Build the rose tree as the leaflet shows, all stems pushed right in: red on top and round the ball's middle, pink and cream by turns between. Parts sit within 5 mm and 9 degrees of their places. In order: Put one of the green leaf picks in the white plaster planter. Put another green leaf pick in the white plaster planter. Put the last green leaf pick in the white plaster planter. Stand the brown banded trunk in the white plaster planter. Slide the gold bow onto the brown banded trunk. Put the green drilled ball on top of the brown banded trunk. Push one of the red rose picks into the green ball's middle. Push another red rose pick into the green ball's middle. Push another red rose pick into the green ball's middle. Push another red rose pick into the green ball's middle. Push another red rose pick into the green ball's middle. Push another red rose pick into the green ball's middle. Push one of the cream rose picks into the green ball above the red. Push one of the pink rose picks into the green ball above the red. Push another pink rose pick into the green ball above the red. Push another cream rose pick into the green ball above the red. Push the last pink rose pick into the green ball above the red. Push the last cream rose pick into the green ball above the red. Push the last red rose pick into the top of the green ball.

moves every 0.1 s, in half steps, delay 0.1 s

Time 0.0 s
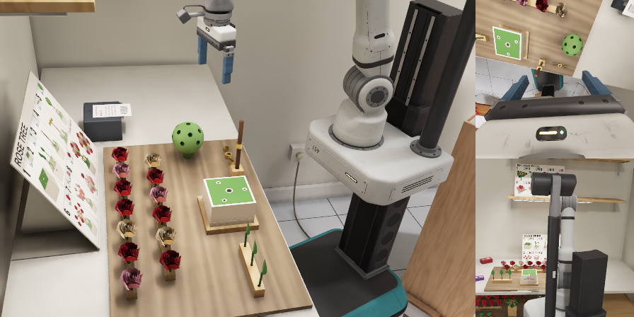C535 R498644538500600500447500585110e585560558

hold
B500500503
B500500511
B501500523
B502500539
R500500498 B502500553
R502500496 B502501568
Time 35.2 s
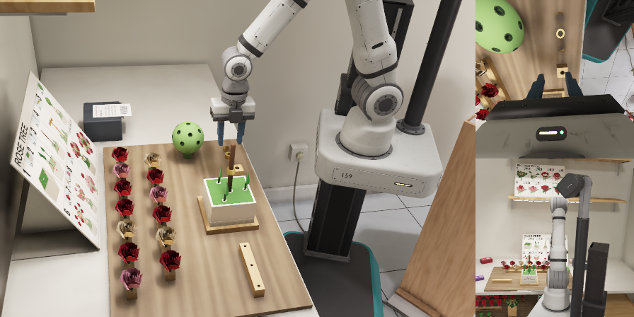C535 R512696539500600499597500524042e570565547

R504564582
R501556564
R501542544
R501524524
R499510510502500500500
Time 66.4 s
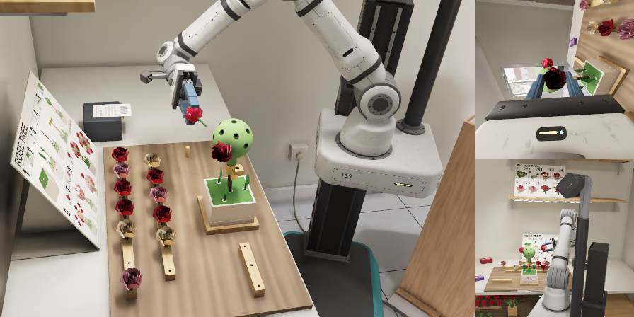C535 R489657509530517406487598513044e540585558

R517494506493500491500
hold
R502500500
hold
hold
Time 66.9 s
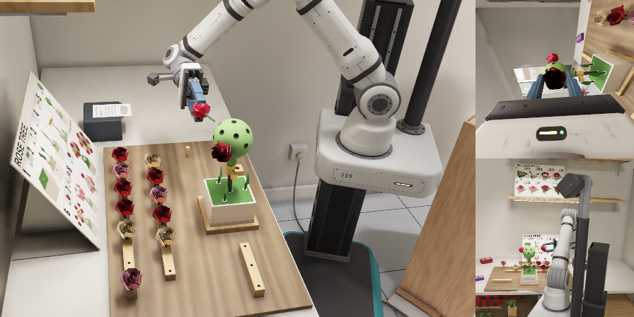C535 R492656510531513406491599510044e540585559

hold
R505498495502504502509
R513498488502506504500
R520498482503508506500
R520500480502506504500
R518500480502504504500
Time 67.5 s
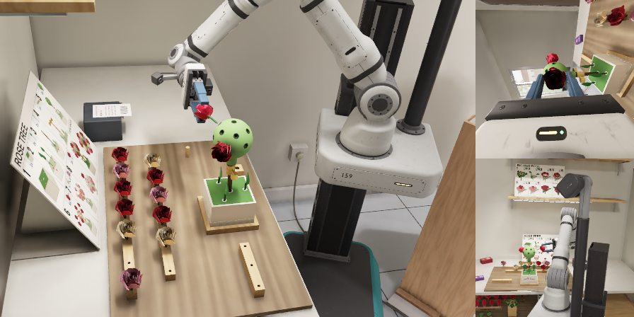C535 R494656507526515405489599512044e544581557

R516502480502500502500
R519504474502496502500
R521504469504494500500
R521504469502492500500
R515504474502492500500
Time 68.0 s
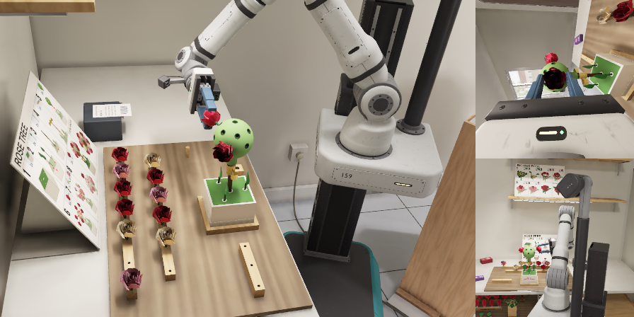C535 R499657501528517406487598514045e547579554

R508504485500494500500
hold
hold
hold
hold
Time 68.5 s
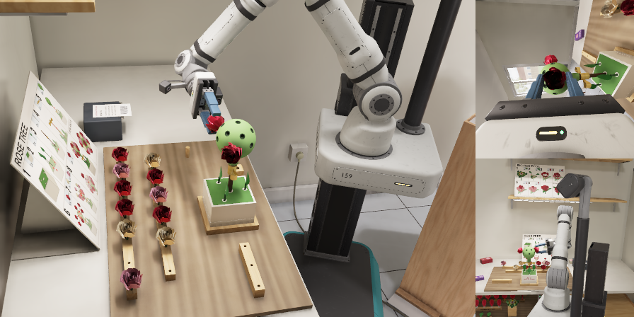C535 R501657498531517407487598514044e546580553

R500500500500500500532
hold
hold
hold
hold
hold
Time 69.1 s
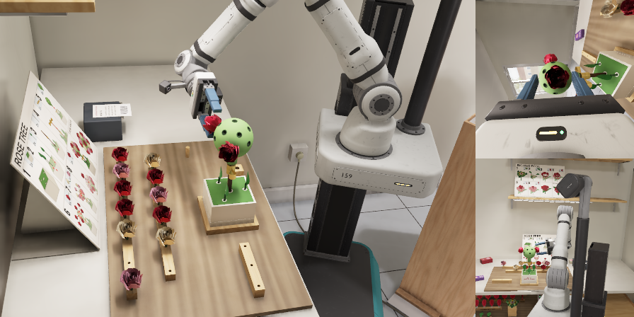C535 R501657498531517407487598514072e546580553

R497498506
R494496519
R490494531500498504500
R485494542499494510500
R481498541498490518500
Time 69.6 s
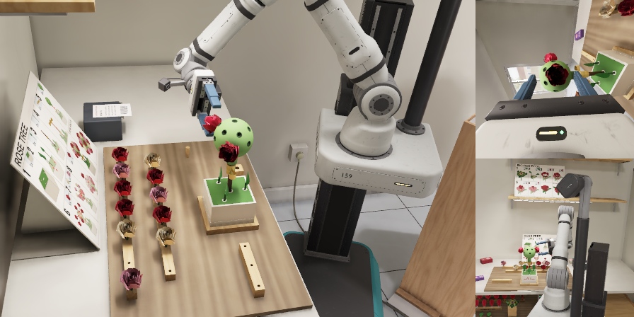C535 R500656501532518407486598514076e546580554

R479506529497484527500
R476516519496482533497
R472522515494480535500
R466524516494480535500
R462526517496482537497
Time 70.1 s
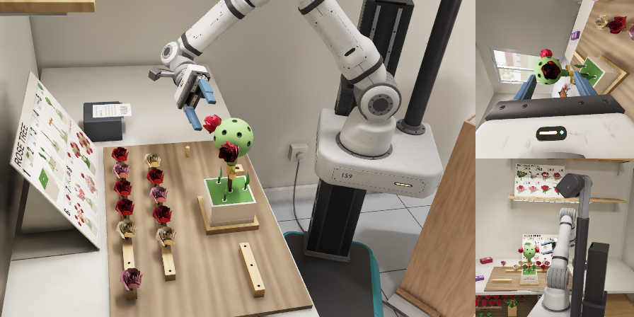C535 R494659509539523411463592507073e541584557

R461530513496482537500
R461532511496482535497
R461534509496482535500
R461534507496482535497
R464534504494482535500
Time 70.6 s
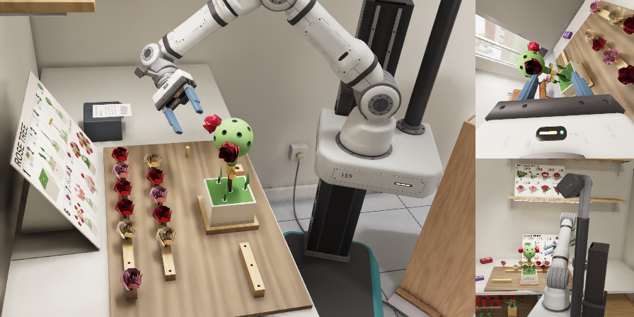C535 R484666512545532417436577495067e533593557

R466536502494482535497
R468536500496482537500
R470536498496482537500
R471536495496482537500
R471538493496484535500
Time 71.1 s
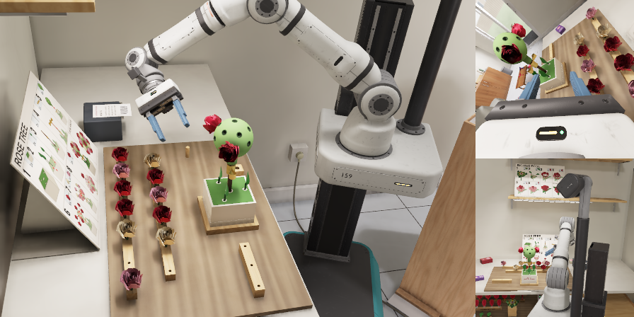C535 R475675513546543422417553480061e527601555

R473538493496484537500
R475540493496484537500
R477540493496482537500
R479542492496482537500
R479544492496482537500
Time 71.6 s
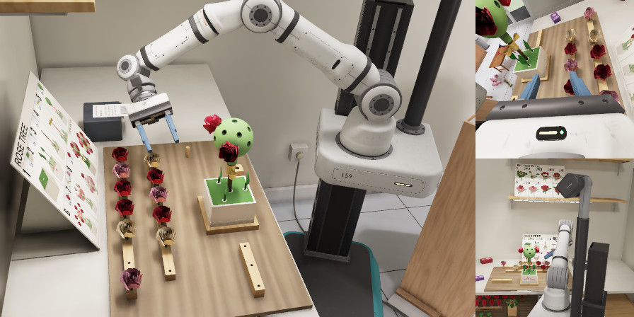C535 R469685511543554427409524465061e523606553

R479544494496484537500
R483554490498486530500
R494568485498492520500
R502570482499496510500
R506554485
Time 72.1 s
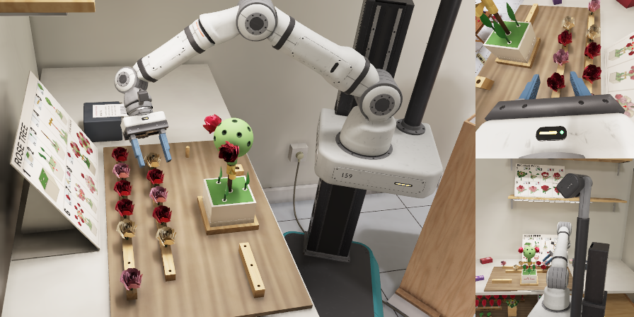C535 R465698508536562431412498453061e521611551

R503530492
R502512496
hold
R500500500
hold
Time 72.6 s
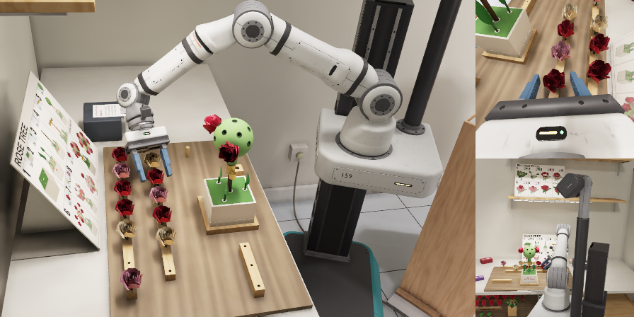C535 R465706506535563431412497452061e519614549

hold
R500500502500500500460
R500500502500500500460
R500500500500500500460
R500500500500500500460
R500498500500500500460
R500498500500500500490
R500494500500500500490
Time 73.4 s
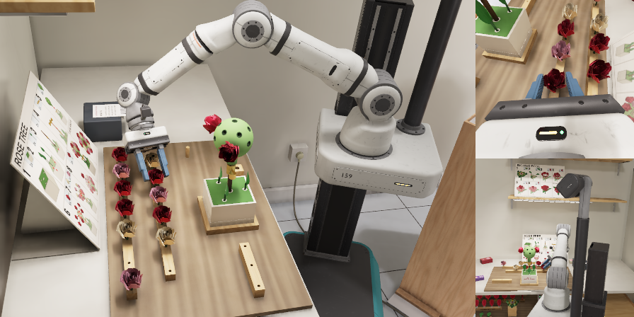C535 R465706506535563431412497452044e519614549

R500484500500500500490
R500468500
R500456500
R508456503502494504500
R519466508505484511500
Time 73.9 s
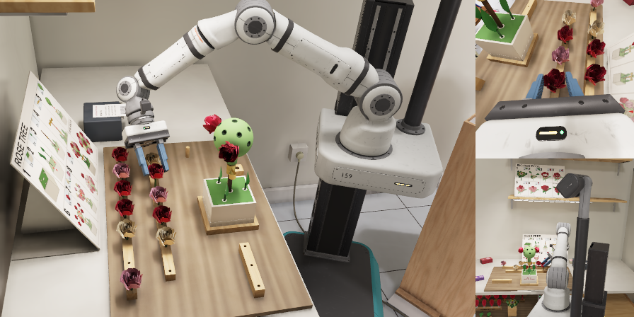C535 R465700506535563431412497452043e521611549

R538468516510476519500
R557464524513474523500
R576454529515472524500
R590450532515472524500
R596448529517470524500
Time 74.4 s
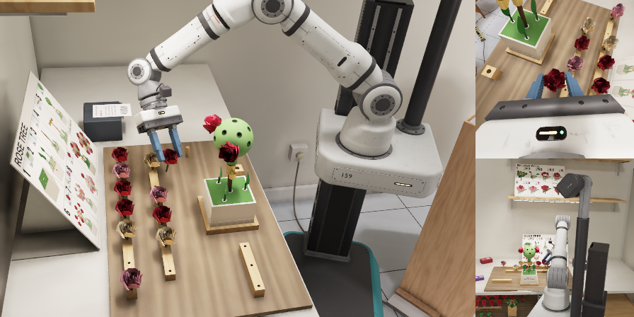C535 R476691511536574443423488437043e531595548

R598448527517472524500
R595448521517472524500
R595450519517472524500
R590454514517472524500
R586456508517474524500
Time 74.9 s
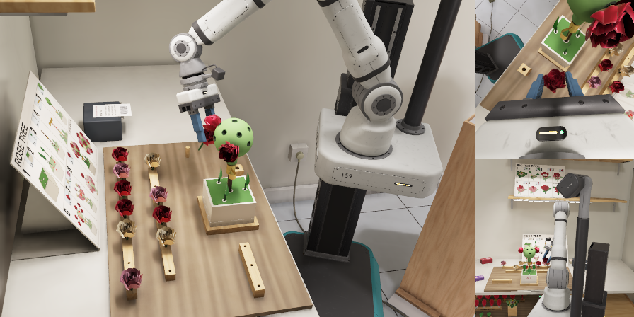C535 R503678518529589464447484417043e563569547

R581460503519474524500
R576462499519472524500
R570466496519472524500
R562470493517474524500
R555472490517474524500
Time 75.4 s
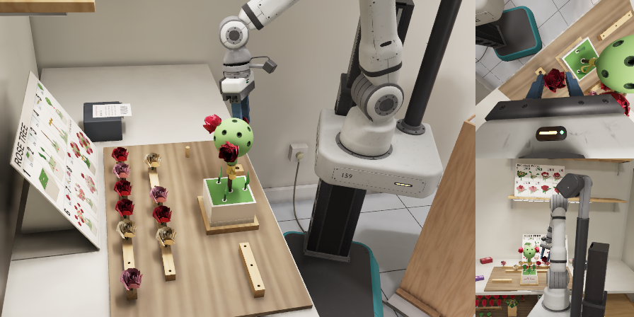C535 R520669518516597482468488406043e585560547

R550476484517474524500
R546478482519474524500
R540482479519476522500
R534484478517476522500
R529486476517474522500
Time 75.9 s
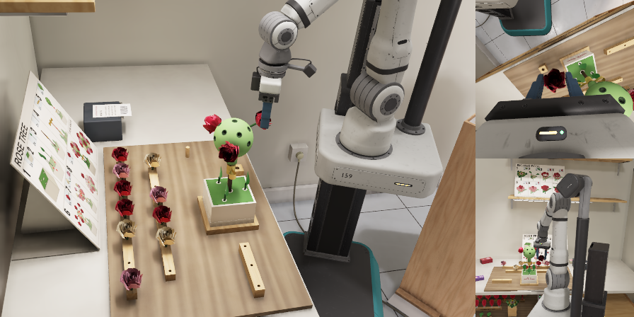C535 R533663514495600501494500400043e608557551

R525488477519474524500
R521488475519474524500
R515492476517474524500
R511492477517474524500
R509494477519474524500
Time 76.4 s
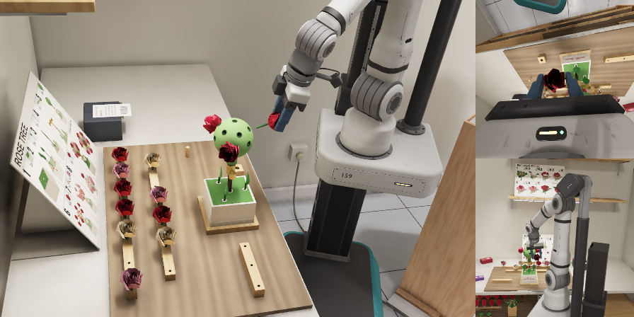C535 R538660509475596512513515402043e613557555

R505492475519474522500
R503494477519474522500
R500494482519474524500
R498496484519476524500
R496496484519476522500
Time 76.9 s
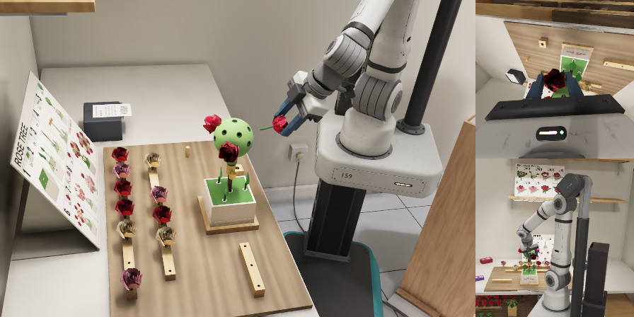C535 R540659503452586518529535411043e612557556

R497496488514480516500
R497496492509486511500
R498498498505494507500
R500500498502498504500
hold
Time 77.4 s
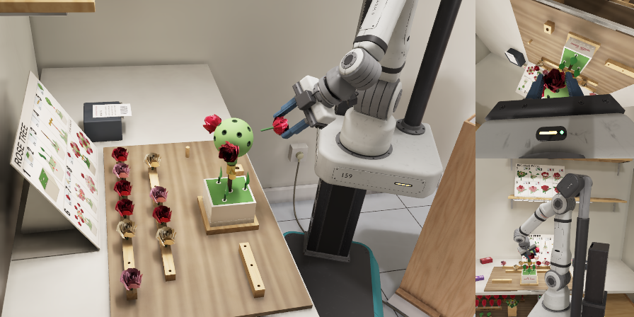C535 R539658501438576519536549421043e611557555

hold
hold
hold
R489498495502500498509
R479498488502500496500
R472500487502502496500
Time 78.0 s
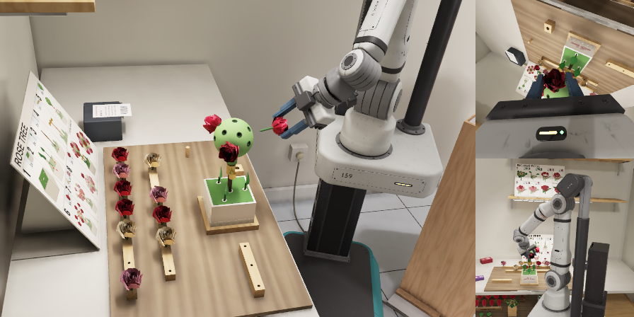C535 R537658500439577520537549421043e610557553

R475502489
R475502491502502500500
R475502489502502498500
R470504483502508498500
R467504480502514498500
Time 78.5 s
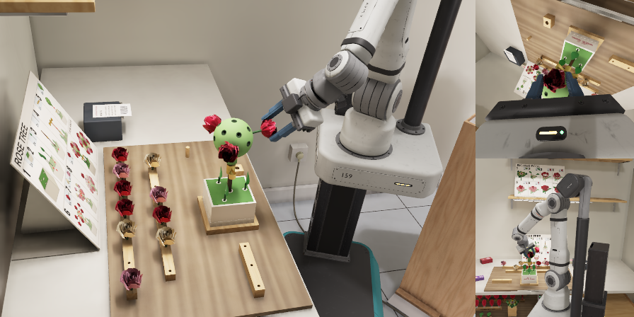C535 R530658497441578523535550421044e605557546

R474504481504514500500
R482504486502510500500
R491500495
R496500498
hold
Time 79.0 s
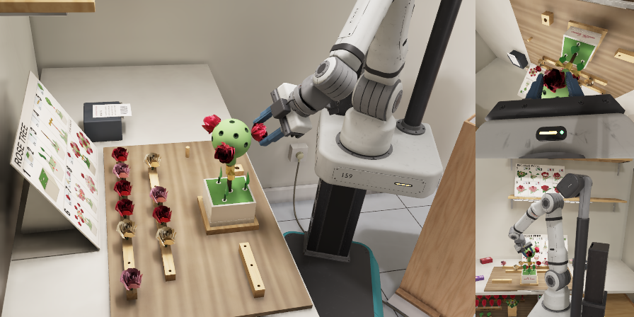C535 R526659494444578528529551419044e601558539

hold
hold
R498500500500500500522
hold
hold
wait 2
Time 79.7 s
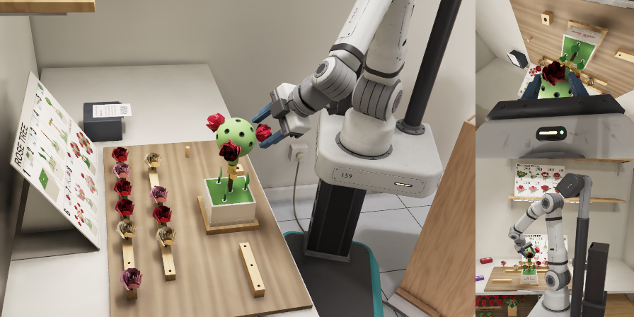C535 R526659494444578528529551419060e601558539

hold
R504494498
R511486495
R515470490498504498500
R513456486495508495500
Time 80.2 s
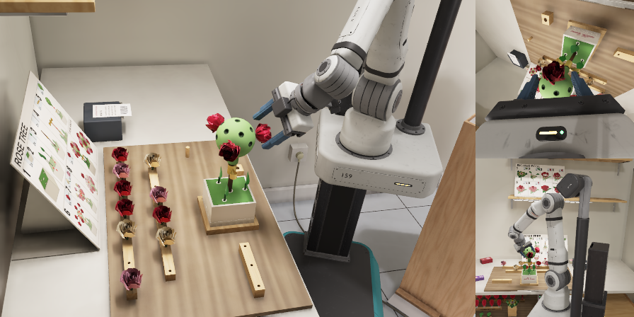C535 R528656493444578528529550418066e602558541

R486450482491514489497
R447450480488522483500
R417458480486526480500
R407470479483528478500
R411484478481528478500
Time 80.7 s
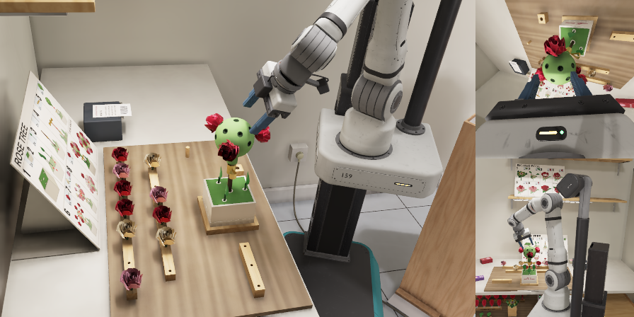C535 R515645488462588528519537409063e595560536

R417498478482528480500
R425512477484528480500
R433522478483528478500
R439534479483528478500
R443544480484528480500
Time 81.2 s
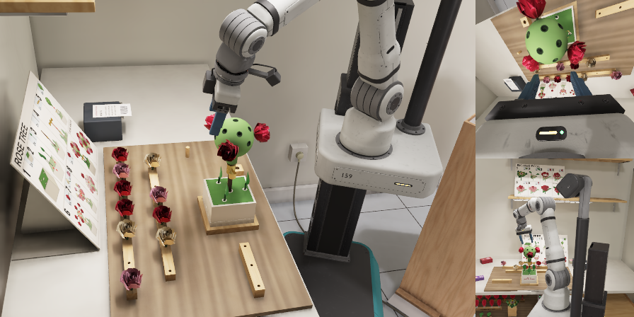C535 R497648482486597521501521402063e575567525

R449552480484526480500
R453560479481526478500
R455568481481528478500
R458574485483528478500
R462578486484528480500
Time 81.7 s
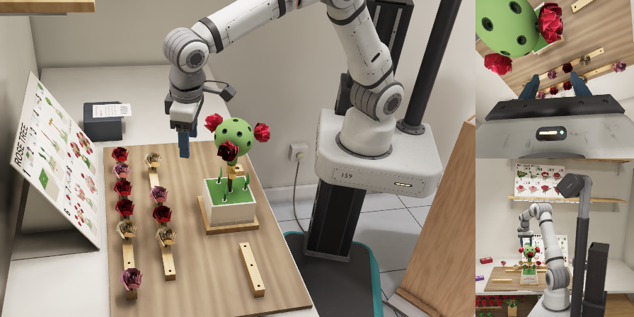C535 R486662477506599508482509402063e560577520

R462582486482528480500
R462586488481528478500
R462590488483528478500
R463594490483528478500
R465596492484526480500
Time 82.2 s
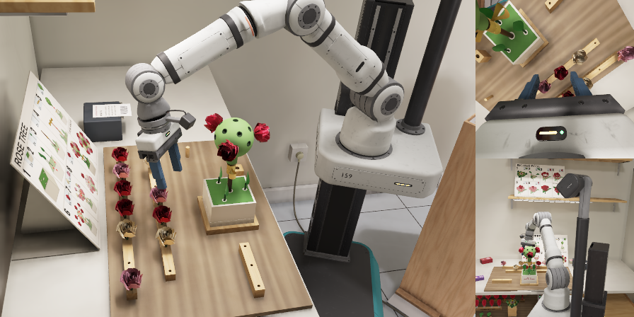C535 R475685474527596488458501409063e538596518

R475594493486520484500
R493588491491514491500
R507570489
R511550493498502500500
R507528495
